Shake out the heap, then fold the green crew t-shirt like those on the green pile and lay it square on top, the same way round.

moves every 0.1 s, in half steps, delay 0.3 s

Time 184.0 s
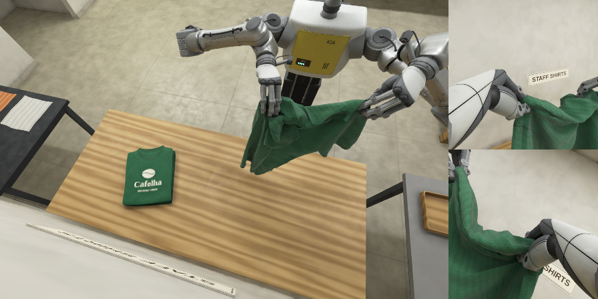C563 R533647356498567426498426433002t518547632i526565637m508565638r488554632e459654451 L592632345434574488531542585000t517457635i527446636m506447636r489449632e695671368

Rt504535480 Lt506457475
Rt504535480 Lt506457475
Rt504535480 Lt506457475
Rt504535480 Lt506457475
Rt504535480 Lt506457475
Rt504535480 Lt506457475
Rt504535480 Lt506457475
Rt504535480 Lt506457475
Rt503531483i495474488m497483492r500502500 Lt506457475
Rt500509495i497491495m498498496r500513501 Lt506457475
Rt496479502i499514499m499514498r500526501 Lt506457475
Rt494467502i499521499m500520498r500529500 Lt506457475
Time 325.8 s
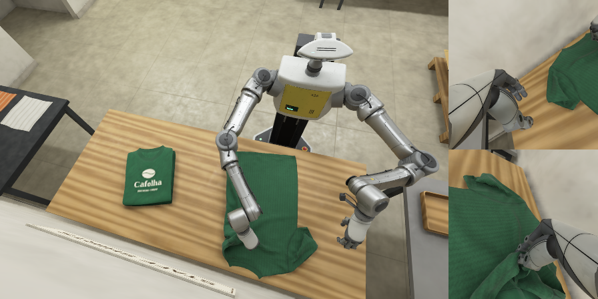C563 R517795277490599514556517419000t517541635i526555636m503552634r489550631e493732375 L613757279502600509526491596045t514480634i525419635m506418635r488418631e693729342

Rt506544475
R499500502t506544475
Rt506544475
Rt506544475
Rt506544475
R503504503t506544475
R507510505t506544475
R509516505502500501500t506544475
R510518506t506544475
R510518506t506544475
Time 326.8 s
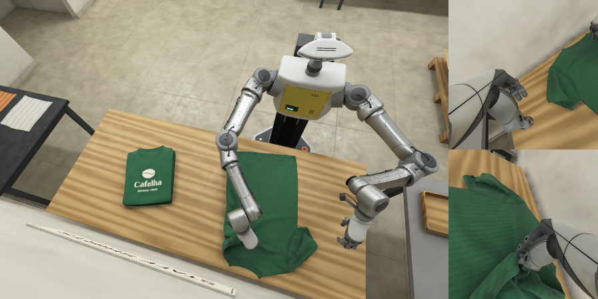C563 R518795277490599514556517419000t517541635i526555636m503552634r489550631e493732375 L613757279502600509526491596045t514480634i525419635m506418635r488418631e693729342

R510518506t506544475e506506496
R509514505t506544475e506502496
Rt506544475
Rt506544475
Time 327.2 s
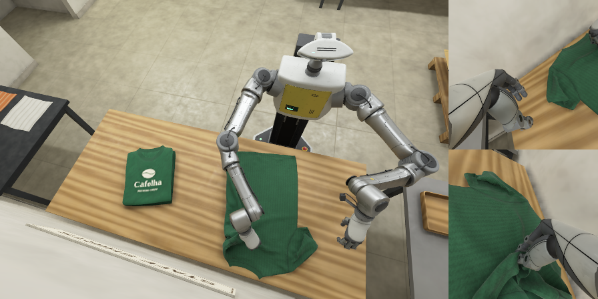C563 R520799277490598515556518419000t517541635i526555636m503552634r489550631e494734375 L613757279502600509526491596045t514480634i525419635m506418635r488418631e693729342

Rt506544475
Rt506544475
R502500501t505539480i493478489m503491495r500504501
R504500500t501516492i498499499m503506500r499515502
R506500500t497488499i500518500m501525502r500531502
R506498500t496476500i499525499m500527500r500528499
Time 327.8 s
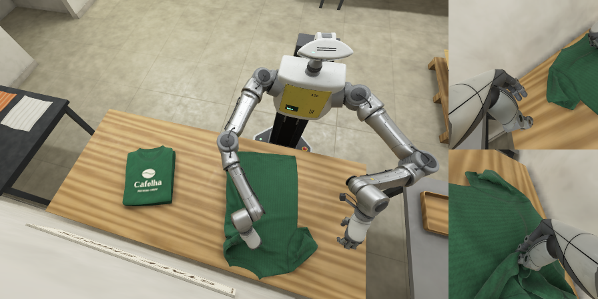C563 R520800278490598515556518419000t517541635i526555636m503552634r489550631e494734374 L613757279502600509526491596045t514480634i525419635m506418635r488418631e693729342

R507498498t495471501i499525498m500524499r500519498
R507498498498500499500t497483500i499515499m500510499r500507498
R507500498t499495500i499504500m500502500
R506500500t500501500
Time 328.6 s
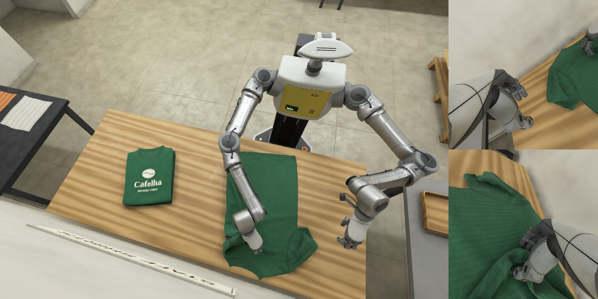C563 R523800276490598514556517419049t513518634i525583636m506583635r489584631e496734374 L613757279502600509526491596045t514480634i525419635m506418635r488418631e693729342

hold
R503482503498500499500
R505462504499500497500
R507448505497500497500
R507450505
R507452505
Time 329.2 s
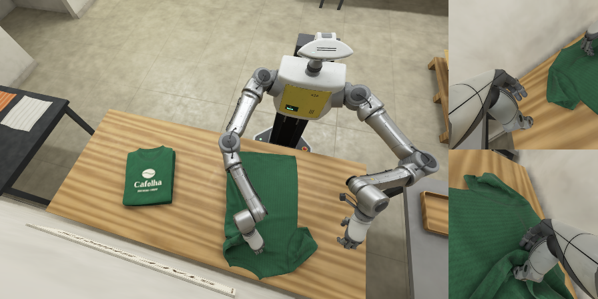C563 R524797276490599513556517419048t513519634i525583636m506583635r489584631e495732374 L613757279502600509526491596045t514480634i525419635m506418635r488418631e693729342

R505454508499500497500
R483460534497504497500e446474529
R458470565495508496500
R442476583496512499500
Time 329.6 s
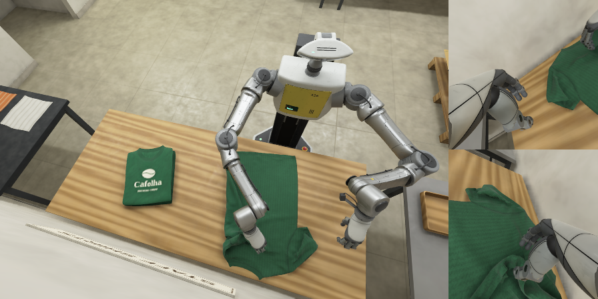C563 R525787277492599512556515419048t513519634i525583636m506583635r489584631e492727375 L613757279502600509526491596045t514480634i525419635m506418635r488418631e693729342

R442478585497512497500
R442476583497510497500
R442478583497510497500
R442478583499512497500e432476581
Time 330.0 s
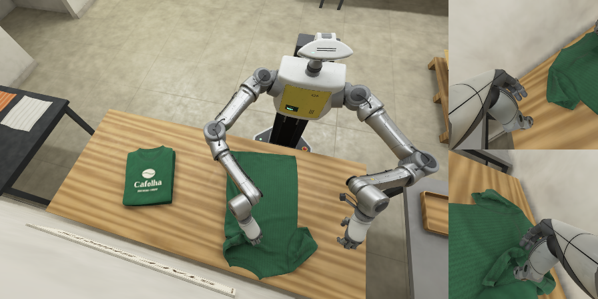C563 R517781289493599509552511415048t513519634i525583636m506583635r489584631e472723389 L613757279502600509526491596045t514480634i525419635m506418635r488418631e693729342

R444478584499512497500
R444476584497510497500
R444478584496510499500
R442478583498510499500
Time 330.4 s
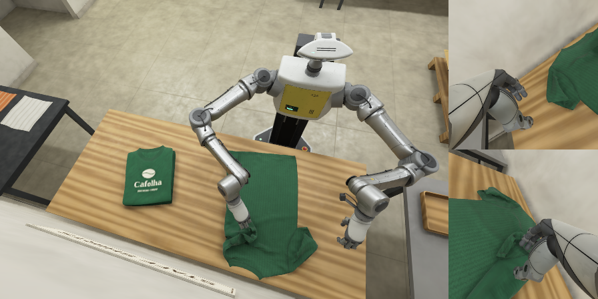C563 R506776305496600507545508411048t513519634i525583636m506583635r489584631e457718406 L613757279502600509526491596045t514480634i525419635m506418635r488418631e693729342

R442476583499512497500
R442478583499512497500
R444478584497510497500
R444478584497510497500
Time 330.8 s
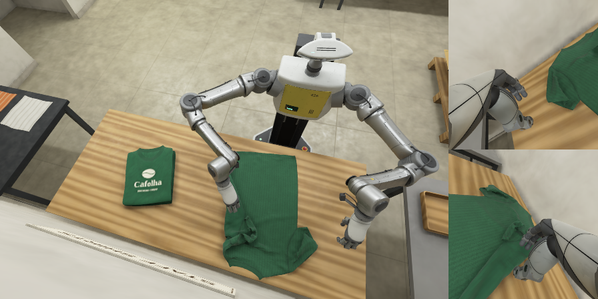C563 R494771321497600504538505408048t513519634i525583636m506583635r489584631e447714425 L613757279502600509526491596045t514480634i525419635m506418635r488418631e693729342

R444478584499510497500
R445476582498512499500
R449478577498510499500
R466486549499506497500
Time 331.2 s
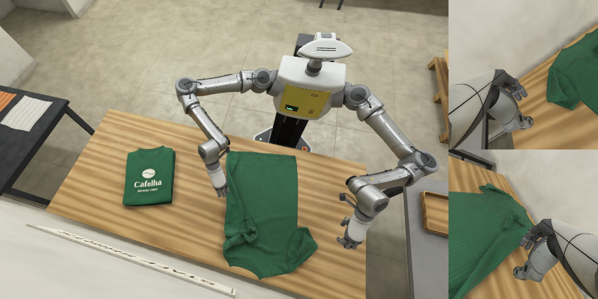C563 R483766338500600501531502405048t513519634i525583636m506583635r489584631e443708446 L613757279502600509526491596045t514480634i525419635m506418635r488418631e693729342

hold
R499500502
hold
R505502498t500502500i500498500m500498500r500499500
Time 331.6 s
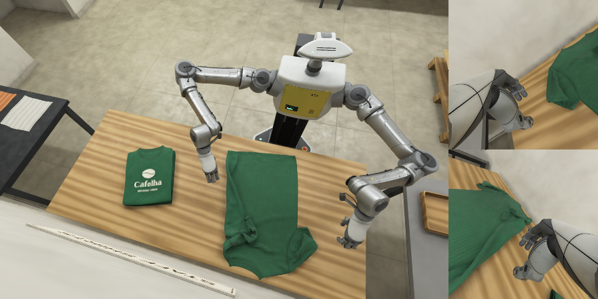C563 R474762351501600500526499403048t513519634i525583636m506583635r489584631e442703459 L613757279502600509526491596045t514480634i525419635m506418635r488418631e693729342

R520510469499496502500t501505500i500495500m500495500r500495500e500512455
R539520438499492502500t501511498i500494499m500497499e500528421
R550526419500488500500t500501500i500499500m500499500r500499500e505532403
R550526419500488500500t500499500i500499500r500499500e509536403
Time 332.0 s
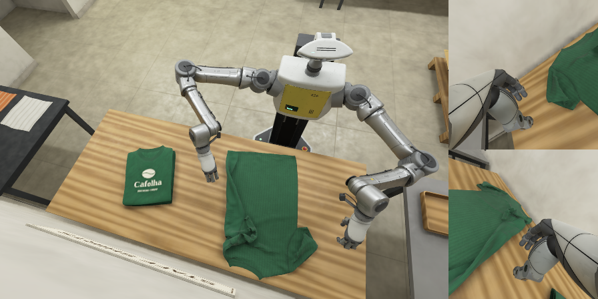C563 R475762350501600500526500403046t513519634i525582636m506582635r489583631e442704456 L613757279502600509526491596045t514480634i525419635m506418635r488418631e693729342

R550524421499488502500t500509499i500493499m500496500
R552524421497488501500t500499500i500499500m500499500
R552526419497488501500t500504500i500498500m500498500 L501502503
R550524419498488499500t499494501i500504501m500501500
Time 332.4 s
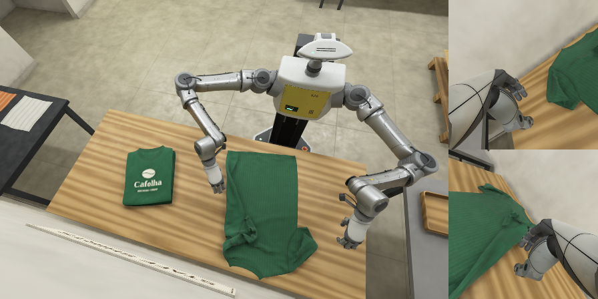C563 R484767333500600501533501406039t514523634i525578635m506580635r489580631e444711436 L613757279503600509526491596045t514480634i525419635m506418635r488418631e693729342

R550524419498488499500
R550524421497488501500i500502500
R550524421499488502500t500499500
R550524419499488502500e555518412
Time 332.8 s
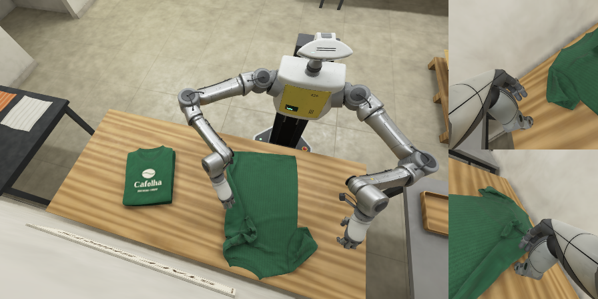C563 R495772316501600501542501409035t514526634i525577636m506578635r489579631e450718418 L613757279503600509526491596045t514480634i525419635m506418635r488418631e693729342

R550526419497490501500
R550524421497490501500
R548524420497488501500
R550524421497488501500
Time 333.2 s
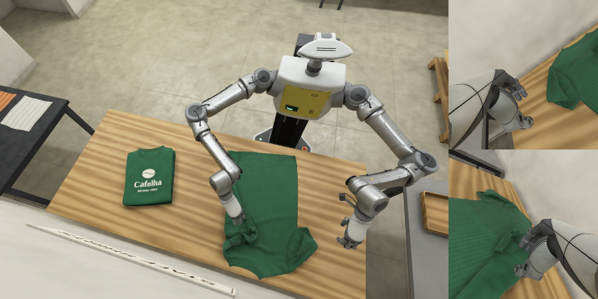C563 R505777300500600501549501413038t514524634i525578635m506578635r489579631e461722400 L613757279503600509526491596045t514480634i525419635m506418635r488418631e693729342

R550524419497488501500
R546524424497490501500
R529528451497494501500
R511530483
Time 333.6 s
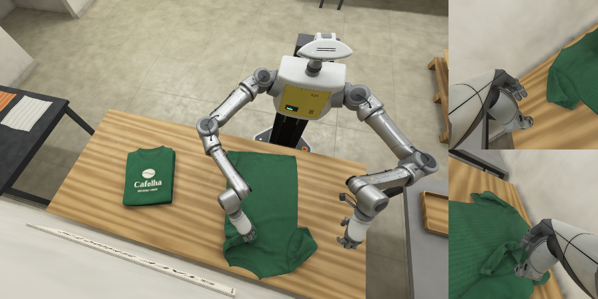C563 R515782283500600501556501417038t514524634i525578635m506578635r489579631e478727384 L613757279503600509526491596045t514480634i525419635m506418635r488418631e693729342

R498532499
R497532503498500499500
R499534502
R500534500
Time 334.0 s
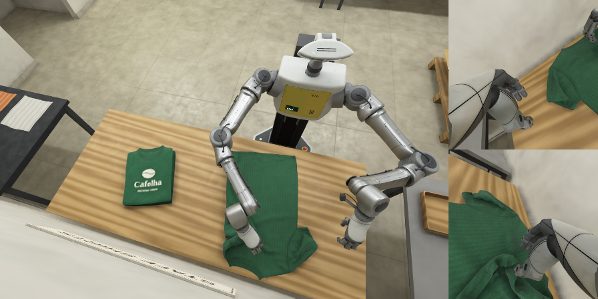C563 R520788274499600501560501420038t514524634i525578635m506578635r489579631e487731378 L613757279502600509526491596045t514480634i525419635m506418635r488418631e693729342

R500532500e510510495
R501528503e508508497
R499518504
hold
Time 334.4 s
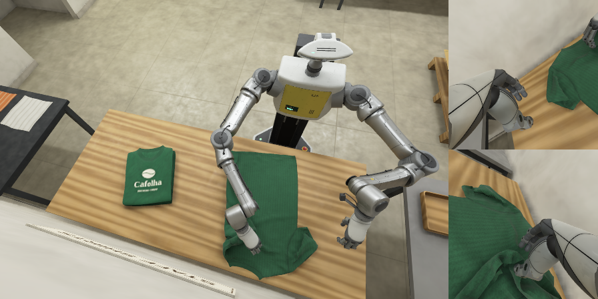C563 R520795274500600500560500420038t514524634i525578635m506578635r489579631e488735378 L613757279502600509526491596045t514480634i525419635m506418635r488418631e693729342

hold
hold
hold
Rt500503500i500497500m500497500r500497500
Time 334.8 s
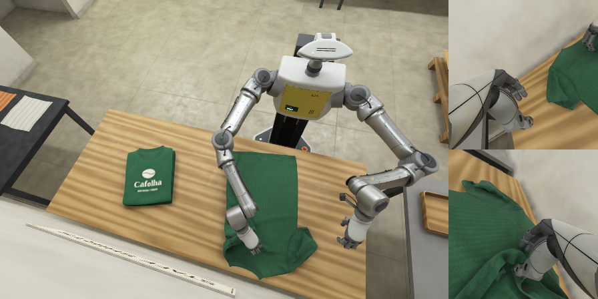C563 R520798274499600500560500420038t514524634i525578635m506578635r489579631e488735378 L613757279502600509526491596045t514480634i525419635m506418635r488418631e693729342

Rt501505500i500495500m500496500r500495500
Rm500496500
Rt501504500i500495500m500496500r500496500
Rt501503500i500495500m500496500r500496500
Rt500503500i500495500m500496500r500496500
Rt501503500i500495500m500496500r500496500
Rt501503500i500495500m500496500r500496500
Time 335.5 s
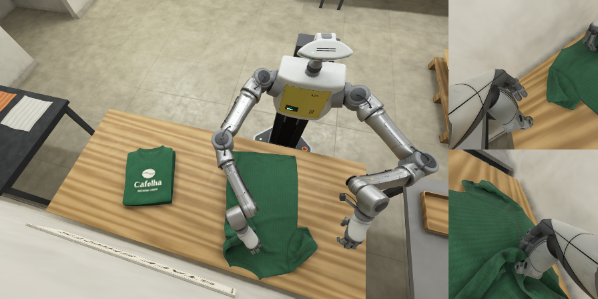C563 R520798274499600500560500420027t515529634i525572635m506573635r489573631e488735378 L613757279502600509526491596045t514480634i525419635m506418635r488418631e693729342

Rt501503500i500495500m500496500r500496500
Rt501503500i500495500m500496500r500496500
Rt501504500i500495500m500496500r500496500
Ri500495500m500496500r500496500
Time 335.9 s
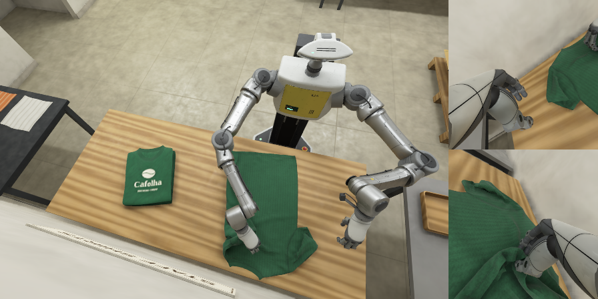C563 R520798274499600500560500420018t516532634i525565635m506568635r489568631e488735378 L613757279502600509526491596045t514480634i525419635m506418635r488418631e693729342

Rt501504500i500494500m500495500r500496500
Rt501504500i500494500m500495500r500496500
Ri500494499m500495500r500495500
Rt501504500i500493498m500495500r500495500
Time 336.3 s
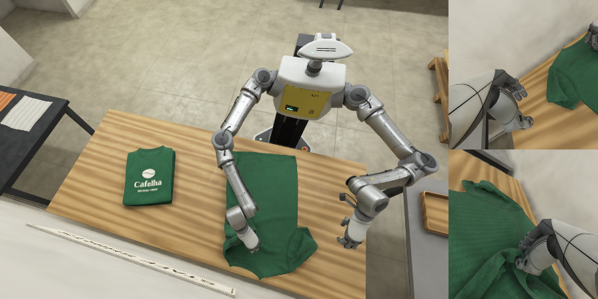C563 R520798274499600500560500420009t516536634i525560636m506563635r489563631e488735378 L613757279502600509526491596045t514480634i525419635m506418635r488418631e693729342

Rt501505500m500495500r500495500
Rm500495500r500495500
Rt501507499m500494499r500495500
Rt502518494i497491497m500495497r500496500
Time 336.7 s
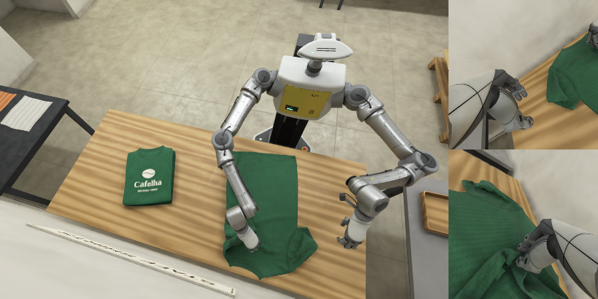C563 R520798274499600500560500420002t516538635i526554636m506557636r489557631e488735378 L613757279502600509526491596045t514480634i525419635m506418635r488418631e693729342

Rt504534485i494482492m499490494
Rt507546475i492475487m499487492
Rt506545476i492475487
Rt506543476
